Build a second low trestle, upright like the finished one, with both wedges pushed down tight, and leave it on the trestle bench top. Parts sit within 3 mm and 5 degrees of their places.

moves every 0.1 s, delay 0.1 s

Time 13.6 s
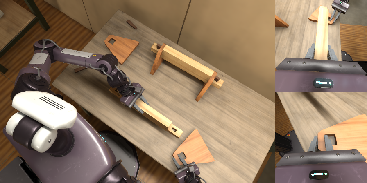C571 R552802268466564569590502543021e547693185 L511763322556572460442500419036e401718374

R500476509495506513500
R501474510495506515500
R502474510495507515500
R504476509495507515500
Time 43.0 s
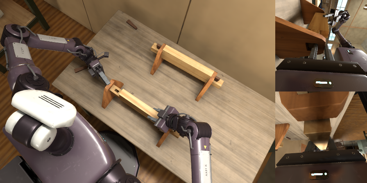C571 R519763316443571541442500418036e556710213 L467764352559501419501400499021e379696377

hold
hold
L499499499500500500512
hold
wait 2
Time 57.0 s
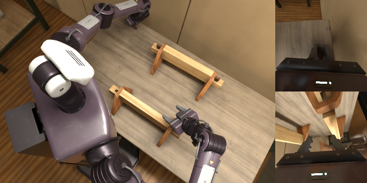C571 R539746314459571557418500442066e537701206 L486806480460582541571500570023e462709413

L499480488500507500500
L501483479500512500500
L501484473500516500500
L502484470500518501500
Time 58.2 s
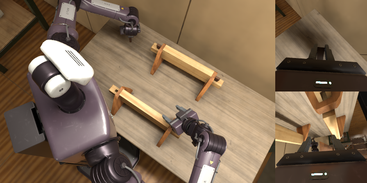C571 R539746314459571557418500442066e538702206 L490787451493582557599500514023e429694424

L508492470500518500500
L508492471500519500500
L508493471500519500500
L509494470500518500500
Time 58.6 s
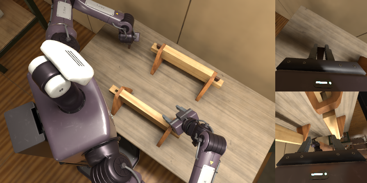C571 R539746314459571557418500442066e538702206 L494783437511582557598500482023e423691424

L510494471500518500500
L510495471500519500500
L510496471500519499500
L511497470500518499500
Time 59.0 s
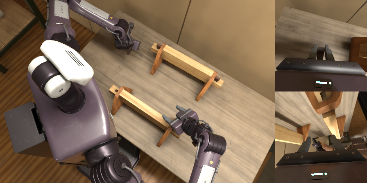C571 R539746314459571557418500442066e538702206 L498781424526582551589501455023e420689424

L511497471500518500500
L512498471500519500500
L512499471500519500500
L512500471500519500500e504500501
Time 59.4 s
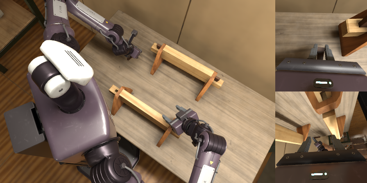C571 R539746314459571557418500442066e538702206 L504780411539582542573500432023e417688424

L513500471500519500500
L513501471500519499500
L512503471499519500500
L513502472500519500500
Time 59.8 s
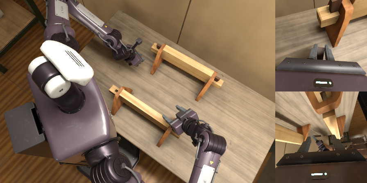C571 R539746314459571557418500442066e538702206 L510781398550582530551500414023e419689424

L514503472500519500500
L514504472500518500500
L515505472500518500500
L515506473500518500500
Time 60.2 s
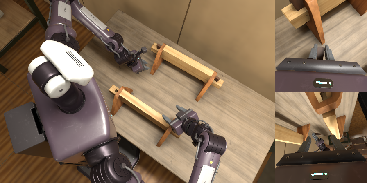C571 R539746314459571557418500442066e538702206 L516782386556582514524500403023e423692424

L515507473500519500500
L515507473500519500500
L515507473499518500500e523507499
L516508473499518500500
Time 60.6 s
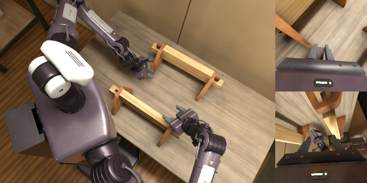C571 R539746314459571558418500442066e538702206 L523786374557582498496501400023e431696424

L516509474500519500500
L516510474500519500500
L517511475500518499500
L517512475500518499500
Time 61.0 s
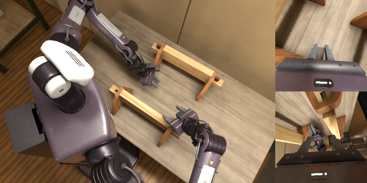C571 R539746314459571558418500442066e538702206 L531790362554582481467500405023e442700423

L517512475500518500500
L518512476500518500500
L517513477500518500500
L516514479500517500500
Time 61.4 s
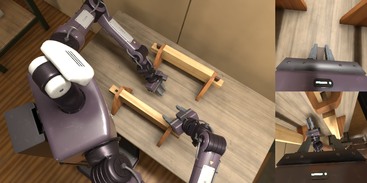C571 R539746314459571558418500442066e538702206 L539796352547582467443500418023e455705418

L511514486500511500500
L503514494
L499513499
L498509500500500499523
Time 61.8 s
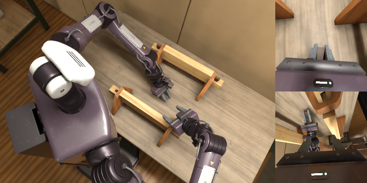C571 R539746314459571558418500442066e538702206 L545803345541582459429500429023e464708413

L499505501
hold
hold
hold
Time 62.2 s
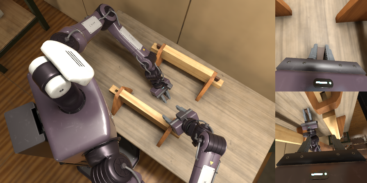C571 R539746314459571558418500442066e538702206 L544805345541582459429500429023e464709412

hold
hold
L499499500
hold
L499489500
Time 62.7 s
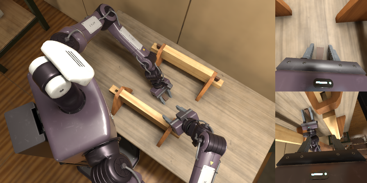C571 R539746314459571558418500442066e538702206 L544805345541582459429500429046e464709412

L499475500
L499462500
L499454500
L499449500e499475510
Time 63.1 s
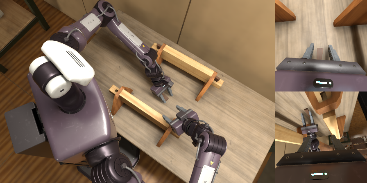C571 R539746314459571558418500442066e538702206 L544796345541582460429501429046e462705415

L499448500
L499448500
L499448499
L499449499
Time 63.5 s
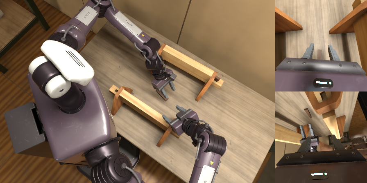C571 R539746314459571558418500442066e538701206 L544773345541582460430501429046e460695420

L499450499
L499456500
L499465500
L499479500
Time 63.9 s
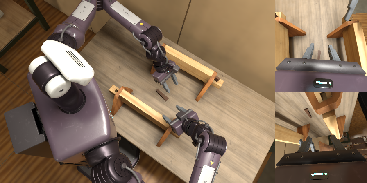C571 R539746314459571558418500442066e538701206 L544752345542582460430501429046e459686422

L499492500
L500498500
hold
hold
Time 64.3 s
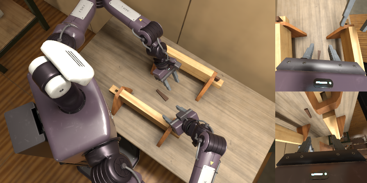C571 R539746314459571558418500442066e538701206 L544746345541582460430500429046e460684422

hold
hold
L498500501
hold
L499500500
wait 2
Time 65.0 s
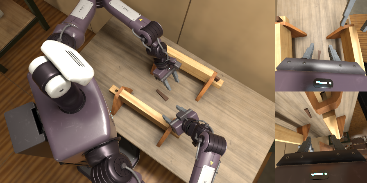C571 R539746314459571558418500442066e538701206 L544746345541582459429500429046e459684422

B498500501
B488502508
B473504519
B459506529
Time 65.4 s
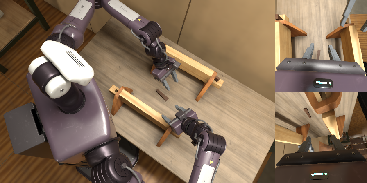C571 R537747315458571557419499441066e536701206 L542747346541582460431500428046e457684422

B451506534
B451506534
B460506528
B474504519
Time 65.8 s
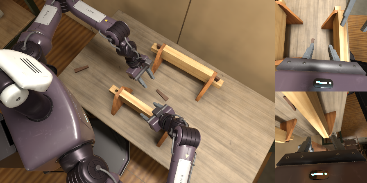C571 R511745317453571552426500433066e525701209 L513745349546581465438501421046e425684416

hold
hold
L504502500500500501500
hold
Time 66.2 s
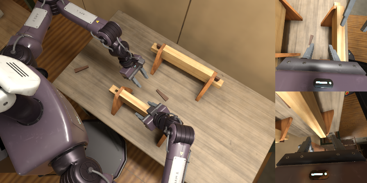C571 R509746318452571551427499432066e522702211 L510747350546582466440500420046e415684414

hold
hold
hold
hold
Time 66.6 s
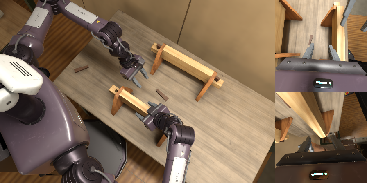C571 R508746317452571551427500432066e522701210 L509746349546582466440500420046e415684414

hold
hold
R505490506504503501480 L491507509500496499500
R512483515507505502500 L482514520500491497500
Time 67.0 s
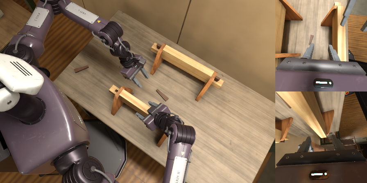C571 R509746318452570552427500432066e522701210 L510747350547582466441500420046e415684414

R522489525505505501500 L474521529499488496500
R532500534501504498500 L469525533499486495500
R535514536497503496500 L466527534499485495500
R534526533493501494500e517496545 L464527531499485495500
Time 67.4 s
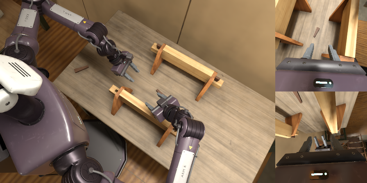C571 R521743330455567559422504437052e525703217 L498757363557578475457503410046e396687415

R531534527491500492500e516490546 L461526527500485496500
R528539522490499491500e513488546 L458525524500486496500
R524545517489499491500e509491546 L457524522499486495500
R522548514488499490500 L456523520499486495500
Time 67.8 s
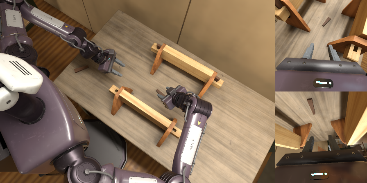C571 R534759342463579548423503436046e531701237 L481769375566574488479504402046e373685410

R517551511488498490500 L455522518500487496500
R514553508488497490500 L455522517500487496500
R511554504488498491500 L454522515499487496500
R508552501489498491500 L453521513499488496500
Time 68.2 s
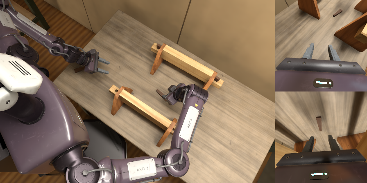C571 R542782347473591532426501433046e531701257 L460779383571570502499504400046e360679404

R504544498491498492500 L452520511500488496500
R502533497493499494500 L451519510500488496500
R501518497496500496500 L451519508500489496500
L451519507500489496500
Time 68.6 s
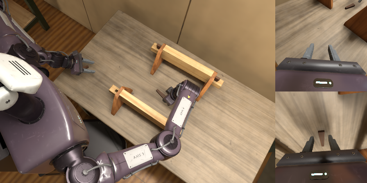C571 R544799347481596519427500431046e526704271 L438788389574566514517502401046e358677403

L451518506500489496500
L452516504500490497500
L460513503500491498500
L469510503500493498500
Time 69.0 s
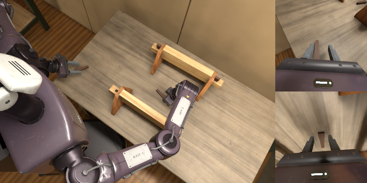C571 R544800347483597519427500431046e525705272 L417796391574563525532500405046e360685404

L484506501
L495501499
L500499499501499500500
hold
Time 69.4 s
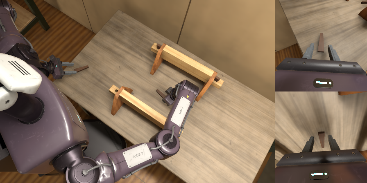C571 R544800347483597519427500431046e525705272 L411798392574562528536500407046e362690404

L500500499500500500500
hold
R499502499 L500501499e497500498
R499513498500499501500 L500512499
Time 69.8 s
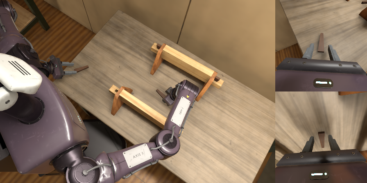C571 R544800347483597519427500431046e525705272 L411799392574561529536500407046e362690403

R498522497 L499522498
R498516498 L501516498
hold
R500499498
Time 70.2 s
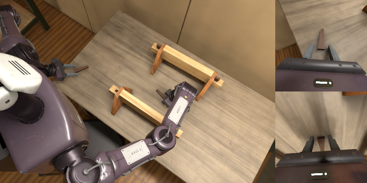C571 R543807347481596518428499431046e522707276 L411805392574561528536500407046e363696402

R500499498500500500460 L499499498500500500460
R499499498500500500460 L499499499500500500460
R499499499500500500460 L499499499500500500460
R499499499500500500460 L500499499
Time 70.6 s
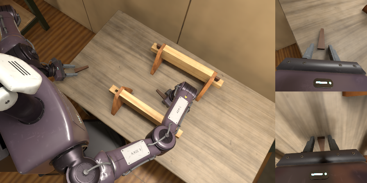C571 R543807347481596518428499431035e522707276 L411805392574562528536500407044e363696402

R499499498500500500472 L500499499501500500464
hold
L500500499500500500500
hold
hold
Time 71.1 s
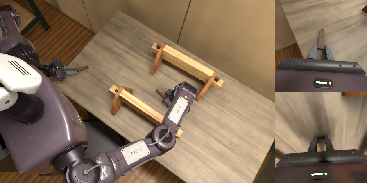C571 R543807347481597518428499431023e522707276 L411805392574561529536500407023e363697402

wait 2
R500485499501499499500 L500486498499500500500
R500469498501499498500 L502471495497501500500
R502457494501497497500 L505461488492502500500
R503450491502495495500 L509459481487503499500
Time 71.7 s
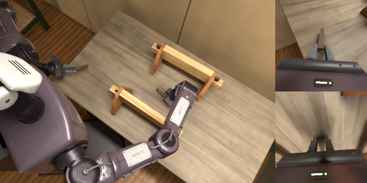C571 R544800347483597519429501430023e525705272 L411799391573562527536498407023e361690403

R504448489502493494500 L513472476484504500500
R504450489502492492500e513476477 L515487473483506500500
R504460491503490490500 L515495473483507501500
R504471492503488488500 L514497473483506502500
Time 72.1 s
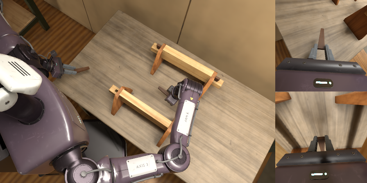C571 R545781343489597520435508425023e532696259 L416788383574566511532480407023e356672402

R504477491503488487500 L514496473483507502500
R504478491503488487500 L513495473483508503500
R504478491502488486500 L512494474484508504500
R504479491501488486500 L512494475485508505500
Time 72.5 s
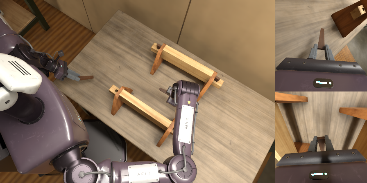C571 R547767340506597525455525414023e535690250 L423786370572568483522454414023e356667401

R504480490501488486500 L512493476485509506500
R504480490501488486500 L511492478486509507500
R504479489501488486500 L510492480487510508500
R504479488501488486500 L509491481488510509500
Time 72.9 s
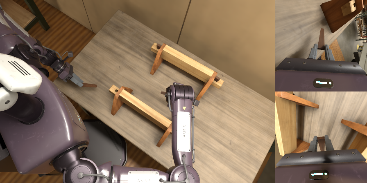C571 R549758336522593529478534408023e535686242 L428783360562567459517437424023e356667401

R504480488500489486500 L509491484489510510500
R504481487499489486500 L509491487490510512500
R504481486499488486500 L508490491491510513500
R503481485499488486500 L508489494493509514500
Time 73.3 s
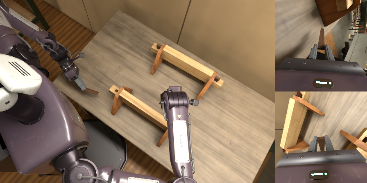C571 R551750332534588534499536407023e535682234 L432780354547566441516428432023e358671402

R503481484499489486500 L509489496495509515500
R503481483499489486500 L510489499496508516500
R503483483499488486500 L511487502497507517500
R503484482498488486500 L511486504499506518500
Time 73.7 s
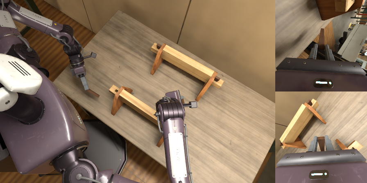C571 R553742325546580539523532408023e533680223 L437775352523567429523426437023e363680406

R503485481498488486500 L512485505500505518500e534525511
R502486480498488486500 L514484506501504518500e539520511
R501488478499487487500 L515483507502502518500e542516510
R501491477500486488500 L515482507503501518500e544508509
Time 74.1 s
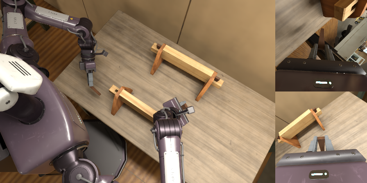C571 R554735318555570546546522414023e526678208 L442769355499569427537433436023e377690411

R500494477500486489500 L516480505504500517500e544500508
R499497478501486489500 L517479505504499517500e546485508
R498502479503485490500 L518477504504497517500e547473507
R498508480505485491500 L519475504505496517500e547467504
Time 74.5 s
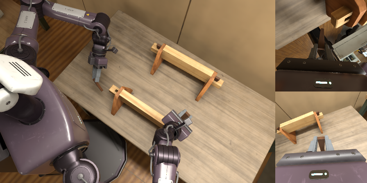C571 R555732307555559559567510427023e511678189 L451759358478569431555450433023e396690414

R497520481505488493500 L519473502506495516500e542465499
R494531484504492496500 L520472500505494516500e540468496
R491528494503496497500 L521471498504493516500e539469492
R489518503 L522473495504492515500e536471489
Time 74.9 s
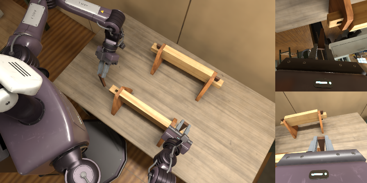C571 R554739299550550571579507439023e499676181 L458749359467567434569469434023e414675414

R491508505 L526488488503493513500e540478485
R495502503499501500500 L530505482502494511500e544487482
L527513483501496506500e536495484
R499499500500500500500 L520514487501498501500e524500487
